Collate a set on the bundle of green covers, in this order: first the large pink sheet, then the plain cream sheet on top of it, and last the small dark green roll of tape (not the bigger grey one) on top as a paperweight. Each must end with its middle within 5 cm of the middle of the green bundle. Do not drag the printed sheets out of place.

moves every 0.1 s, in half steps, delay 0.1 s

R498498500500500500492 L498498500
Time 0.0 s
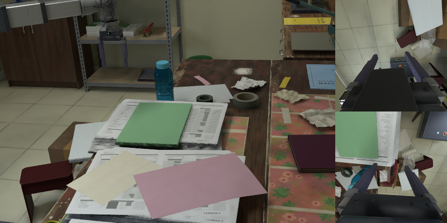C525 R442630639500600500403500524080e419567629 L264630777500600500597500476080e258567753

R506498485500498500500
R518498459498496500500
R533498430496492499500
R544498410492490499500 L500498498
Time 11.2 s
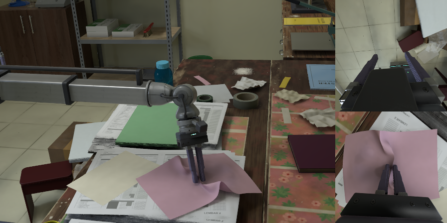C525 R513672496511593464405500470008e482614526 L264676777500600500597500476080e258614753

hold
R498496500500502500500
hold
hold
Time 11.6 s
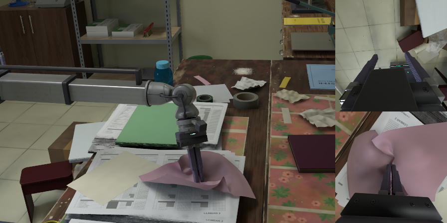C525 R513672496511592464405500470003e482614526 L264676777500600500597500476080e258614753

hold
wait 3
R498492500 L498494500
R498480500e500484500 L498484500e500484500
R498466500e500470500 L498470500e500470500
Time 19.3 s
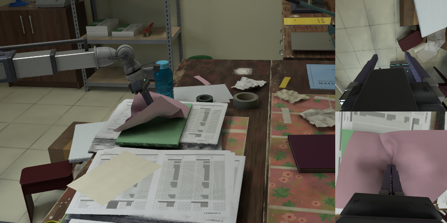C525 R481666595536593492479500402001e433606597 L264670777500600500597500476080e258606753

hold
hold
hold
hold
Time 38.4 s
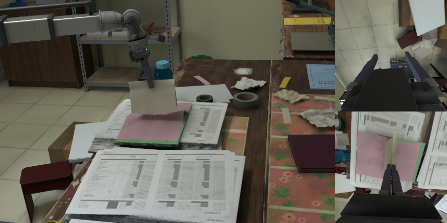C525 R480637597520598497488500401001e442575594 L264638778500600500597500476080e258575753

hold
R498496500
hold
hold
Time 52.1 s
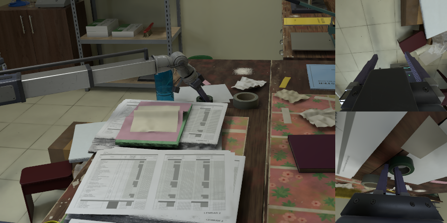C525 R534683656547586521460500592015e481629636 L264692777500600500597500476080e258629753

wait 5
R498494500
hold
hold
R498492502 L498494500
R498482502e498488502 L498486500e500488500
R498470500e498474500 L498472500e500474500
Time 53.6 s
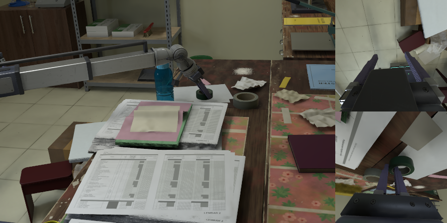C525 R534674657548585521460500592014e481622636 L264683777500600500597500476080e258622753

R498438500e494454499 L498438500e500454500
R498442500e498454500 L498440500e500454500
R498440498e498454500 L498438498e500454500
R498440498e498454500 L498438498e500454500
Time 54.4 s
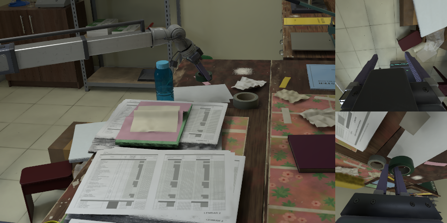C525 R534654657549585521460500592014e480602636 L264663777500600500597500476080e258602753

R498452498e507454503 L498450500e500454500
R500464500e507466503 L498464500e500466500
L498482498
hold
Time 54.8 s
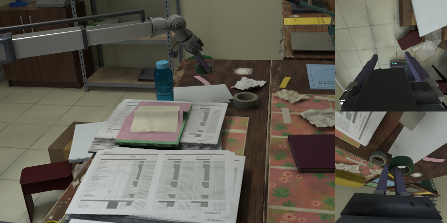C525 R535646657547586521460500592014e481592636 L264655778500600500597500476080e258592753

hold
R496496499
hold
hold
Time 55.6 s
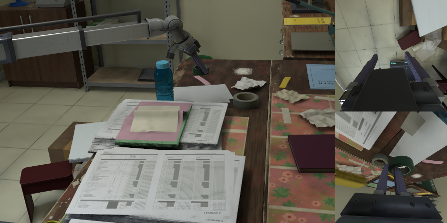C525 R530646651547586521460500592014e477592632 L264655777500600500597500476080e258592753

R433496414
R431496414
R431496414
R431496412
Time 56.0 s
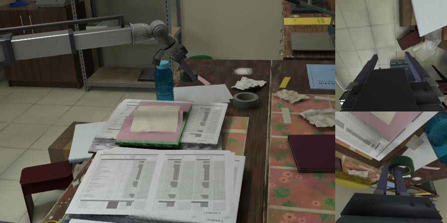C525 R516646633548585521460500592014e464592617 L264655777500600500597500476080e258592753

R433498414
R433498412
R433498414
R431496414
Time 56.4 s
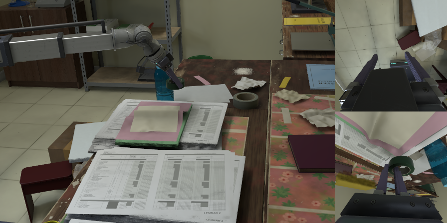C525 R502646615547586521460500592014e450592601 L264655777500600500597500476080e258592753

R431496414
R434498416
R446498432
R459498450
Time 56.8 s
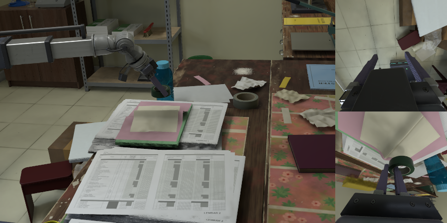C525 R489646598547586521460500592014e435592585 L264655777500600500597500476080e258592753

R477498473
hold
hold
hold
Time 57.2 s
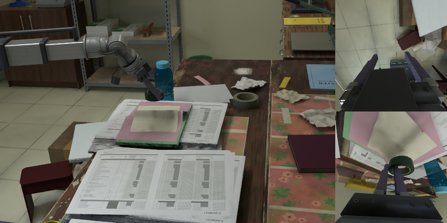C525 R485646593547586521460500592014e430592580 L264655777500600500597500476080e258592753

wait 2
L498500500
R498506500e498510500 L498508500e500510500
R498522500e498526500 L498524500e500526500
R500538500e500540500 L498542500e500540500
R500550500e504546501 L500554500e500546500
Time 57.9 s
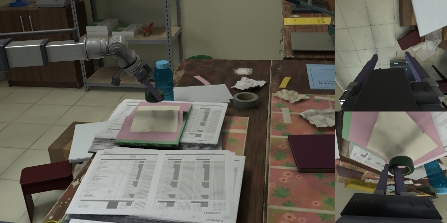C525 R485648593547586521460500592014e430594580 L264657777500600500597500476080e258594753

R498558498e507548503 L500560500e500548500
R498554498e505546503 L498558500e500546500
R498552500e502546502 L498558500e500546500
R498546500e498546500 L498552500e500546500
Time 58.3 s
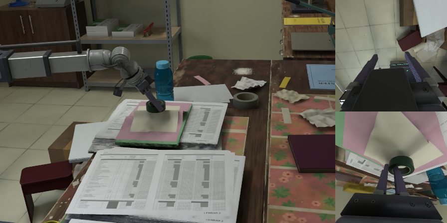C525 R485659593546587520460500592014e431604580 L264667777500600500597500476080e258604753

R498534500e491542497 L498540500e500542500
Re493524497 L498522500e500524500
Le500506500
hold
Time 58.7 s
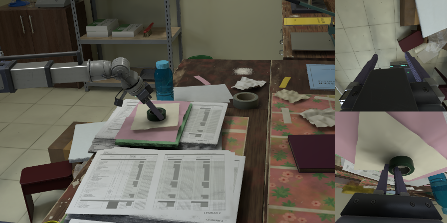C525 R485666593547586521460500592014e430613580 L264675777500600500597500476080e258613753

hold
hold
hold
hold
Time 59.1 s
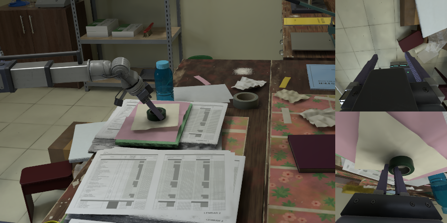C525 R485666593547586521460500592014e430612580 L264675777500600500597500476080e258612753

R498498500
R498500500 L500502500
R500502500 L500504500
R500504500 L500506500
R498504500 L498508500
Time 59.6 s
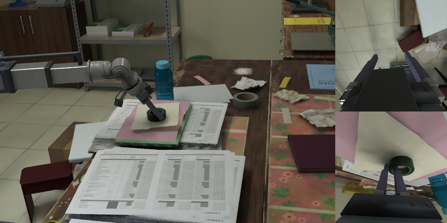C525 R485667593547586521460500592014e430613580 L264676777500600500597500476080e258613753

R498506500 L498508500
R498506500 L498508500
R498506500 L498506500
R498498500 L498498500
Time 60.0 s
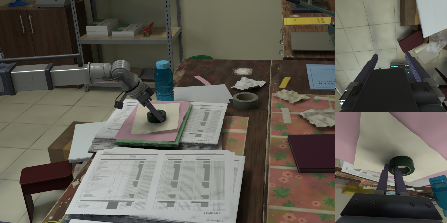C525 R485668593548585521460500592014e430615580 L264677777500600500597500476080e258615753

L500496500
hold
R500498500
hold
hold
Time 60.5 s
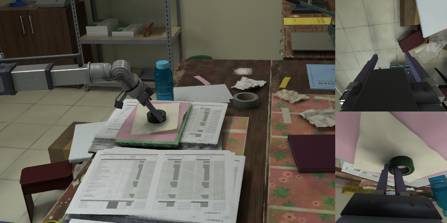C525 R485668593547586521460500592014e430615580 L264677777500600500597500476080e258615753

R498498500500500500533
hold
hold
hold
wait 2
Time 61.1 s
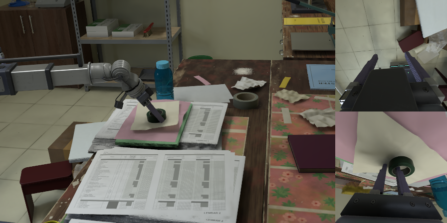C525 R485668593547586521460500592029e430615580 L264677777500600500597500476080e258615753

hold
hold
hold
hold
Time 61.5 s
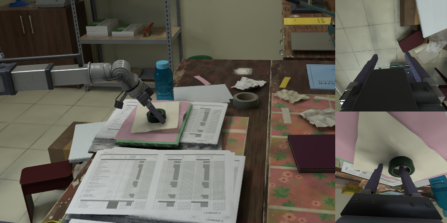C525 R485668593547586521460500592047e430615580 L264677777500600500597500476080e258615753

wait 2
R500494500 L498496500
R500486500e500490500 L498488500e500490500
R498472500e500476498 L498474500e500476500
R498456500e498462498 L498458500e500462500
R498444498e495454497 L498446500e500454500
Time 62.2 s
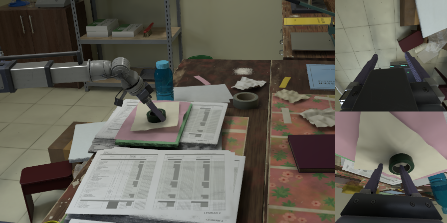C525 R485665593547586521460500592047e430612580 L264674778500600500597500476080e258612753

R498434498e491452495 L500436500e500452500
R498440500e493454497 L500440500e500454500
R498442500e498454500 L500440500e500454500
R500444500e500454500 L498440500e500454500
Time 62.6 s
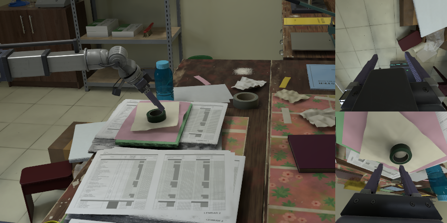C525 R485654593549585521460500592047e429602579 L264664778500600500597500476080e258602753

R498444500e500454500 L498440498e500454500
R498444500e498454500 L498440498e500454500
R498444500e498454500 L498440500e500454500
R500446500e500454500 L498444500e500454500
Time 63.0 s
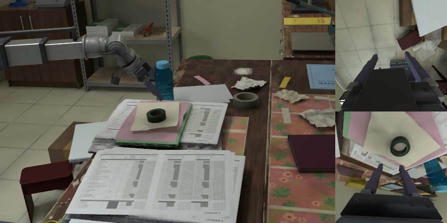C525 R485644593549585521460500592047e429592579 L264654777500600500597500476080e258592753

R500454500e506454501 L498452500e500454500
R498468500e504468501 L498468500e500468500
hold
hold
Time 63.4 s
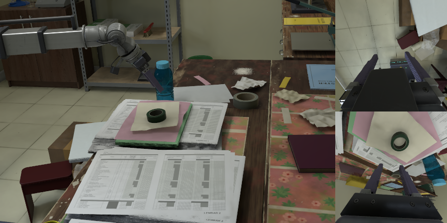C525 R485637593547586521460500592047e430583580 L264646777500600500597500476080e258583753

L500500500
hold
hold
hold
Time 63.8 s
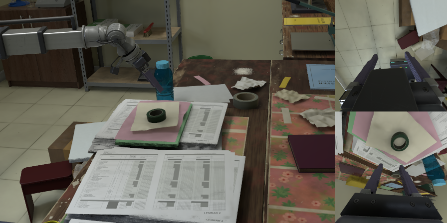C525 R485637593547586521460500592047e430583580 L264646777500600500597500476080e258583753

hold
hold
hold
hold
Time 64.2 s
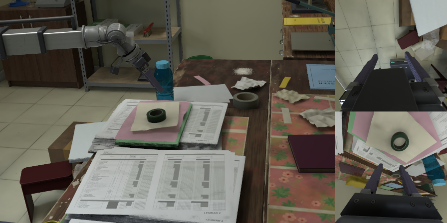C525 R485637593547586521460500592047e430583580 L264646777500600500597500476080e258583753

done
